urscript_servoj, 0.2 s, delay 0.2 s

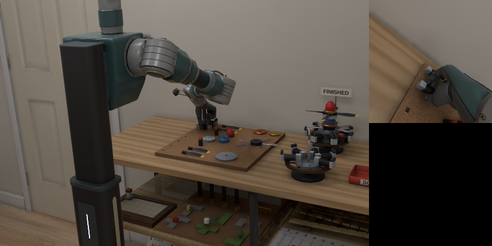R joints 61 12 -80 62 30 -58 63, 679 28 36, 1 1 -100, 100 0 1, 22, tips 15 27 125, 24 64 126, 6 65 126, -10 40 66, -21 39 60. Torso joints 778. Base. Camera -1105 -952 695, 82 49 -30, 50 -86 -5
servoj([1.0645, 0.2110, -1.4043, 1.0891, 0.5209, -1.0095, 1.1013])
rq_move(196)
set_thumb([0.015, 0.027, 0.125])
set_index([0.024, 0.064, 0.126])
set_middle([0.006, 0.065, 0.126])
set_ring([-0.010, 0.040, 0.066])
set_little([-0.021, 0.039, 0.060])
set_torso([0.778])
set_base([0.000, 0.000, 0.0000])

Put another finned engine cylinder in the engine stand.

servoj([1.0621, 0.2107, -1.4051, 1.0865, 0.5196, -1.0067, 1.1015])
rq_move(242)
set_thumb([0.017, 0.051, 0.117])
set_index([0.022, 0.052, 0.122])
set_middle([0.006, 0.054, 0.120])
set_ring([-0.010, 0.040, 0.063])
set_little([-0.021, 0.039, 0.057])
